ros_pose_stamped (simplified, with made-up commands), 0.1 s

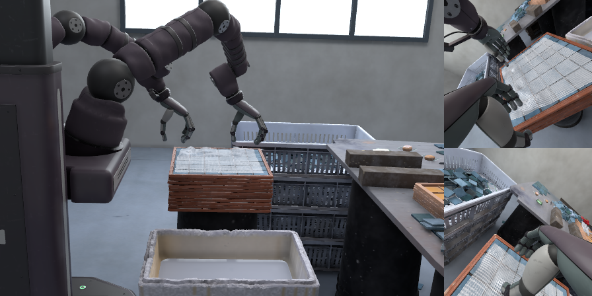R 563 -585 660, 0 7 -100, 3 -100 -7, 65, tips 15 2 140, 21 82 141, 4 81 140, -12 82 136, -28 85 121. L 560 -327 659, 1 8 -100, -10 99 8, 49, tips 15 -10 139, 21 -74 140, 4 -74 140, -13 -75 136, -27 -78 121. Camera -1163 -422 1100, 96 -4 -26, -4 -100 3
right_pose: {position: {x: 0.5629, y: -0.5851, z: 0.6599}, orientation: {x: -0.999, y: -0.015, z: -0.002, w: 0.033}}
right_gripper: {position: 0.0646}
right_thumb: {thumb_x: 0.0153, thumb_y: 0.0021, thumb_z: 0.1399}
right_index: {index_x: 0.0209, index_y: 0.0819, index_z: 0.1409}
right_middle: {middle_x: 0.0042, middle_y: 0.0813, middle_z: 0.1403}
right_ring: {ring_x: -0.0122, ring_y: 0.0825, ring_z: 0.1357}
right_little: {little_x: -0.0277, little_y: 0.0850, little_z: 0.1208}
left_pose: {position: {x: 0.5600, y: -0.3267, z: 0.6589}, orientation: {x: -0.051, y: 0.998, z: 0.038, w: 0.006}}
left_gripper: {position: 0.0493}
left_thumb: {thumb_x: 0.0151, thumb_y: -0.0098, thumb_z: 0.1393}
left_index: {index_x: 0.0213, index_y: -0.0742, index_z: 0.1404}
left_middle: {middle_x: 0.0039, middle_y: -0.0740, middle_z: 0.1399}
left_ring: {ring_x: -0.0126, ring_y: -0.0752, ring_z: 0.1363}
left_little: {little_x: -0.0275, little_y: -0.0778, little_z: 0.1209}

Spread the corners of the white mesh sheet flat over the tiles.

right_pose: {position: {x: 0.5192, y: -0.6215, z: 0.6875}, orientation: {x: -0.999, y: -0.046, z: -0.002, w: 0.024}}
right_thumb: {thumb_x: 0.0154, thumb_y: 0.0020, thumb_z: 0.1399}
right_index: {index_x: 0.0209, index_y: 0.0817, index_z: 0.1408}
right_middle: {middle_x: 0.0042, middle_y: 0.0815, middle_z: 0.1404}
right_ring: {ring_x: -0.0122, ring_y: 0.0823, ring_z: 0.1357}
right_little: {little_x: -0.0278, little_y: 0.0849, little_z: 0.1208}
left_pose: {position: {x: 0.5397, y: -0.3128, z: 0.6849}, orientation: {x: -0.048, y: 0.998, z: 0.023, w: 0.032}}
left_gripper: {position: 0.0494}
left_thumb: {thumb_x: 0.0152, thumb_y: -0.0102, thumb_z: 0.1393}
left_index: {index_x: 0.0208, index_y: -0.0736, index_z: 0.1403}
left_middle: {middle_x: 0.0039, middle_y: -0.0741, middle_z: 0.1399}
left_ring: {ring_x: -0.0125, ring_y: -0.0754, ring_z: 0.1361}
left_little: {little_x: -0.0274, little_y: -0.0779, little_z: 0.1209}
